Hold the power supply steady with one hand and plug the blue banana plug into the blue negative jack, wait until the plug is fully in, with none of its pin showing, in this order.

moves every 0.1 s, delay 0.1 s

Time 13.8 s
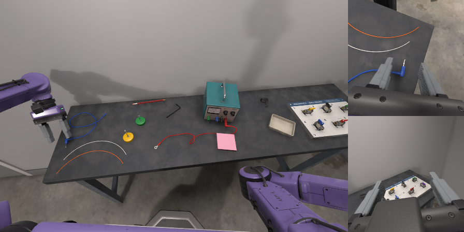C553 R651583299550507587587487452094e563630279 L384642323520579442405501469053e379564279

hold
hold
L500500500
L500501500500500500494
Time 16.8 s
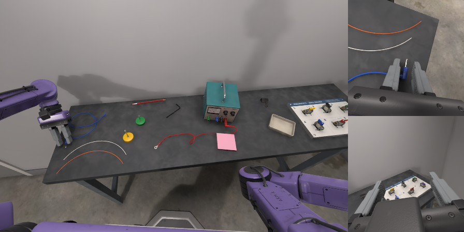C553 R651583299550507587587487452094e563630279 L385649322518579441404500472023e380568280

hold
L500499500500500500477
hold
L500500500
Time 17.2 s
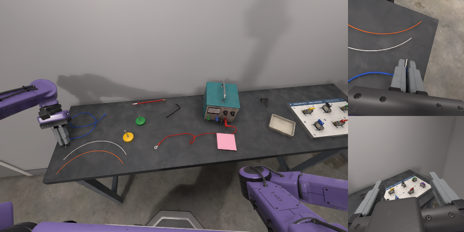C553 R651583299550507587587487452094e563630279 L385649322517579441404500472009e380567280

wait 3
R500499500499500498500 L500496500500501500500
R499498501498500496496 L500492500
R499496502497500492500 L501483500501504500500
R498495503496500488496 L503476499500506500500
R497493505494500483500 L507468499500510500500
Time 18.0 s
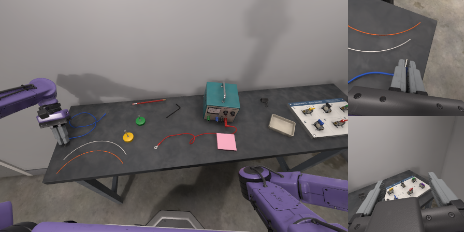C553 R651583299550507586586483452090e563630278 L385647322517579441404500473009e379566279

R495492506492499480495 L511463499500513500500
R494491507491499478500 L516460499500517500500e501482496
R494491507491499477496 L519460499499520500500
R493490508491499477500 L522460499499521500500
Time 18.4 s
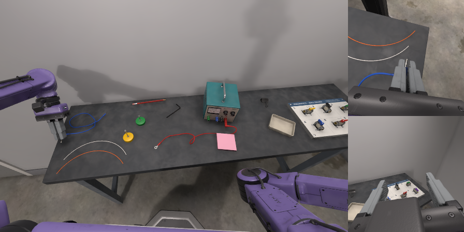C553 R650580301550503586581463454081e562632277 L388636322509579440401500485009e379561277

R493490508491499477496e499508488 L523460499499522500500
R492490509491498477500 L524461499499522500500
R491490509491498477496 L524461499499523500500
R490490510491497477500 L524461500500523500500e511478502
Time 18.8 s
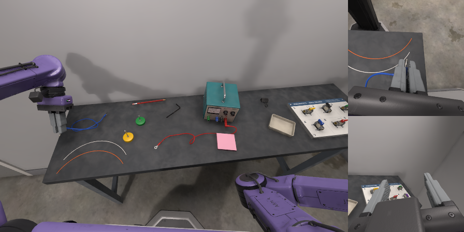C553 R647577304550500587569439461073e561634273 L395623322494579439400500509009e381554277

R490490511491497477495 L524461500500523500500e513476501
R489490512491497478500 L524461501500522500500e517471501
R488491512491497478496 L524461500499522500500e522465501
R488491512491496478500 L525462501499522500500e525464501
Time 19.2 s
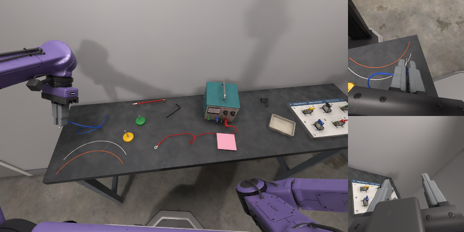C553 R644574307546497589552420470064e562637270 L403611322479579443406500534009e385546277

R487491512491496478496 L525464501499522500500e526465499
R487491513491496478500 L527468503500522500500e525471500
R486492514491495478496 L529473505500522500500
R485492515491495478500 L533480508500522500500
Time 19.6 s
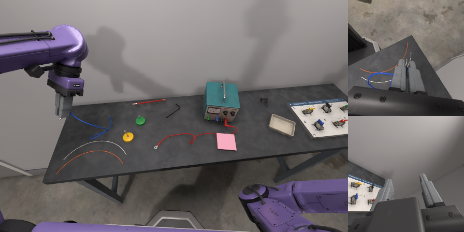C553 R640571311542495591532407480056e565639266 L410599322466579449417500556009e393535278

R484492515490494478496 L536487511500522500500
R483493516490494478500 L540492513500522500500
R483494516490494478496 L541497514500522500500
R482495517491494479500 L542499515500522500500
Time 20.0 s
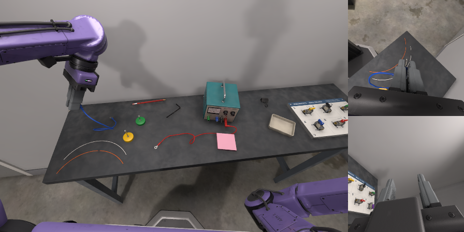C553 R635568316535496593509401492048e569641261 L421594325454579459433500575009e401531281

R482495517491493479495e520502485 L543500516500522500500
R481495518491493479500 L543500516500523500500
R481496518491492479496 L543500516500523500500
R481497518491492479500 L544500514501522500500
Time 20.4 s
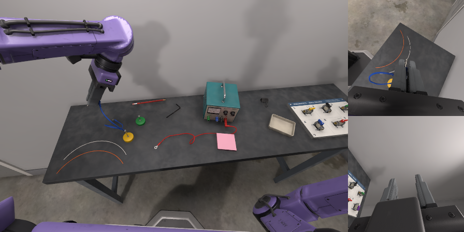C553 R630567322528498596485401502039e575641257 L435593330445578471454500589009e410531287

R480498518491491479496 L544500513501522499500e528501512
R479498519490491479500 L544500511501522499500e527501511
R478499519490490479496 L544500507500522499500e525503510
R478500520490490480500 L544500503500522500500e522504510
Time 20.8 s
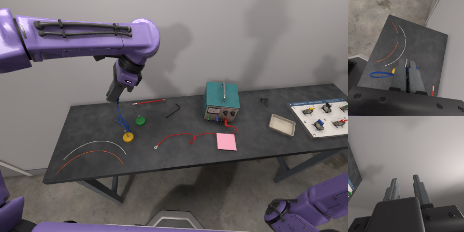C553 R623566328519503598462408510031e583640254 L449593335440579486477500597009e419531291

R478501520491489480495 L544500498500522500500e521505509
R477502520491489480500 L544500495500522500500
R477503520491489480496 L544500493500522500500
R476504520491488480500 L544500492500522500500
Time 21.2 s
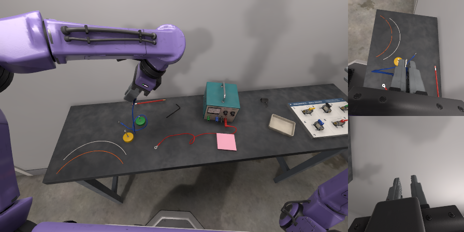C553 R616566334509510599441420514022e592637252 L463593335438578501501500600009e426532294

R478505520491488481496e533481492 L544500492500522500500
R481504517492489483500e558465464 L540500493500520499500
R481505515493490485500e571449448 L536501494500517499500
R481505514493490487496e569441448 L533500494500516500500
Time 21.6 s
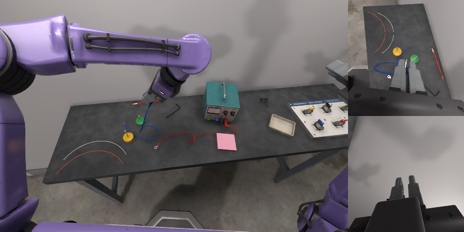C553 R609568341500519598424436513014e603632249 L477593333440578515525500597009e433533296

R477507515493488487500e557434460 L536500493500517500500
R475508517492487486500e547429472 L540500493500519500500
R474511519491486484500e539425480 L543501493500521500500
R473512519491485484496e531424489 L545501493500522500500e524507503
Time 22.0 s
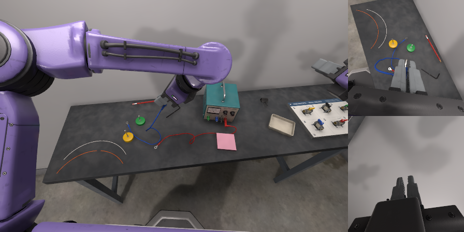C553 R603570346493528596414450508010e623612234 L489593331444578526542500591009e439535298

R473513519491484484500e523426496 L544504493500522500500
R472514518491484485495e516430503 L543508494500522499500
R472514518491483485500e509432510 L540515495500522499500
R472516518491483485500 L538521498500522499500
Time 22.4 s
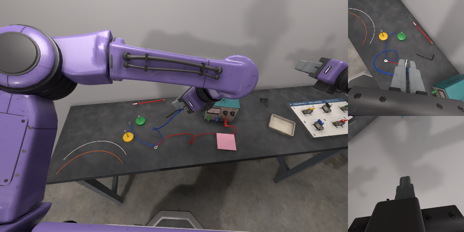C553 R595574352483540590406466498000e632588232 L503594329451578539563500578009e447539299

R473517517491482486500 L535528500500523500500
R472519516491482486500e495447522 L533533501500523500500
R472520515492482487500e492456526 L532536501500523500500
R470522515492481487500e490464530 L532537501501523499500
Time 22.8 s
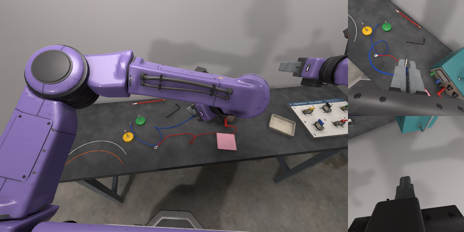C553 R586580357475552581403481482000e632568237 L515602328462579549580501560009e452549303

R470524514492481488500e488471533 L532538501501523499500
R471526512491480488500e488478533 L531538501500523499500
R471527510491480489500e487485535 L531538501500523500500
R472528508491480489500e488493534 L532538501500523500500
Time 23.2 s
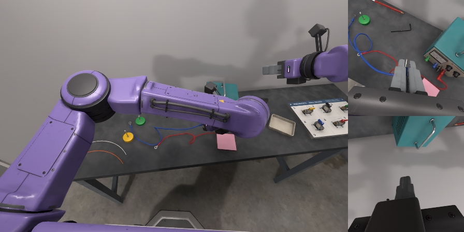C553 R577587362467564570407492464000e629557247 L525614329476579557592500539009e455565306

R472531506492480490500e487497534 L532538501501523499500
R474535504492480491500 L532538501501522499500
R476539502493481492500 L530537502500521499500
R479542500494482493500e486496527 L527535505500520500500
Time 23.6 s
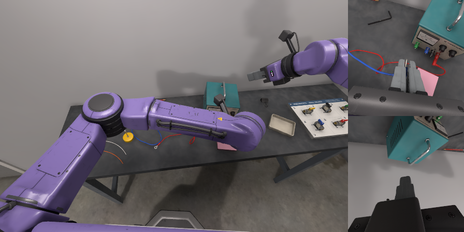C553 R569597364461574555417498445000e625555258 L535625329490579561599500515009e457580306

R482543500495486494500e487499525 L522533510500518500500
R485542501496489495500 L517530515501515500500
R488537504 L512525518500511499500
R490532505 L507520519500507499500
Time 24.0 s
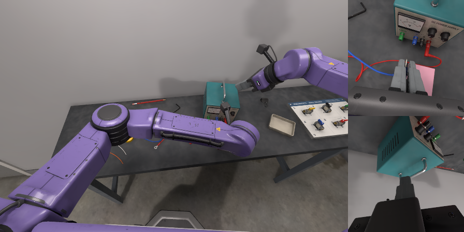C553 R562611365458580543428500431000e621555266 L543636331502579562600501495009e458588305

R493523505 L503514516500504499500e498509499
R495516503 L501509512
L500505507500502500500
R499504501500500500500 L500503503500501500500
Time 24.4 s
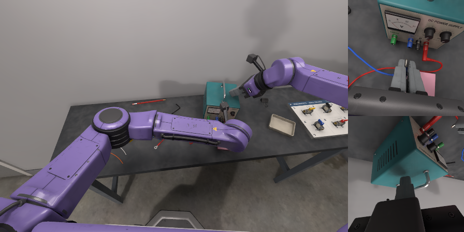C553 R560619366458581541430500429000e619557270 L545641336507579561599500489009e458591304

R500501500 L500501501
hold
hold
hold
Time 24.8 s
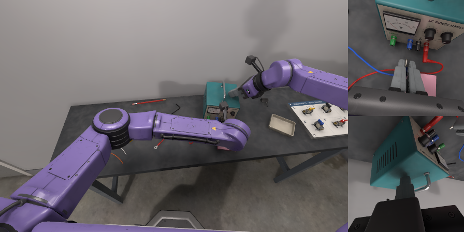C553 R559620366458581541430500429000e619557270 L545642337507579561599500488009e458591304

hold
hold
hold
hold
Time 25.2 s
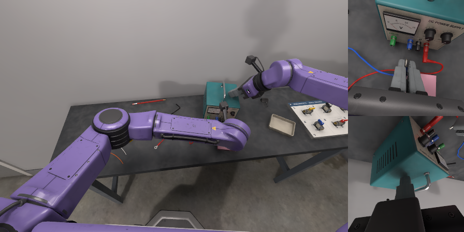C553 R559620366458581541430500429000e619557270 L545642337507579561599500488009e458591304

hold
hold
R500501500
R500503500
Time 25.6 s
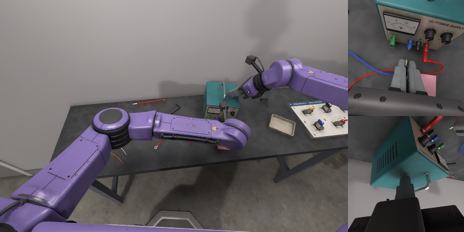C553 R559620366458581541430500429000e619557270 L545642337507579561599500488009e458591304

R500504500
R500505500
R500504500
R500504500
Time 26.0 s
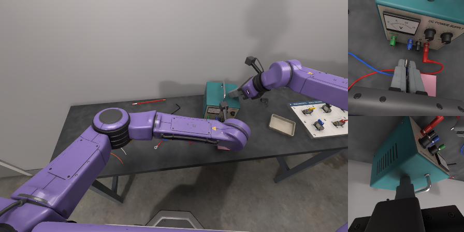C553 R560621366458581541430500429000e619557270 L545642337507579561599500488009e458591304

R500504500
hold
hold
L500501504
R500506500 L501501507500501500500
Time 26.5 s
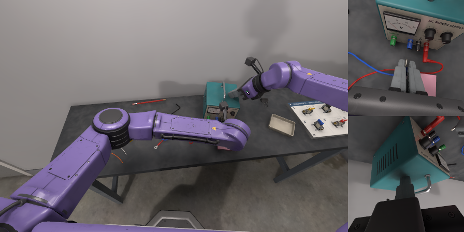C553 R560622367458581542430500429000e619558271 L545642338507579561599500488009e458591305

L502501511
L503501513500502500500
L503502512
R500507500 L502501510
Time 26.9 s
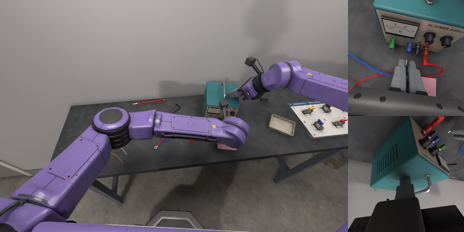C553 R560622367458581542430500429000e619558271 L546642340508579561599500487009e458591305

hold
hold
hold
hold
